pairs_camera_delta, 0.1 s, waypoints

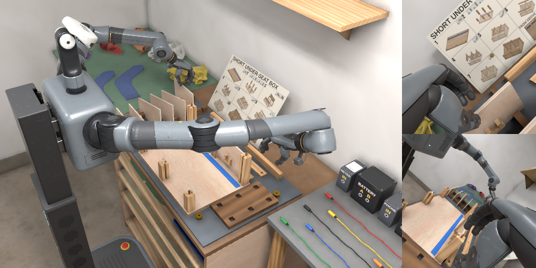R 241 72 1347, -21 59 78, -64 -68 35, 46, tips 17 16 123, 26 78 125, 6 78 125, -13 40 66. L -79 -253 1932, 0 78 62, -91 26 -32, 24, tips 17 -26 123, 25 -67 125, 6 -67 124, -14 -68 121. Base. Camera 1196, 1 -78 -62

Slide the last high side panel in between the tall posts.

R: position x=+0 y=+0 z=+0 rotation rx=-0.1 ry=-0.6 rz=-0.4 grip=+1 thumb thumb_x=+0 thumb_y=+0 thumb_z=+0 index index_x=+0 index_y=+0 index_z=+0 middle middle_x=+0 middle_y=-1 middle_z=+0 ring ring_x=+0 ring_y=+0 ring_z=+0 | L: position x=-2 y=+19 z=+17 grip=+1 thumb thumb_x=+0 thumb_y=+0 thumb_z=+0 index index_x=+0 index_y=+0 index_z=+0 middle middle_x=+0 middle_y=+0 middle_z=+0 ring ring_x=+0 ring_y=+1 ring_z=+0
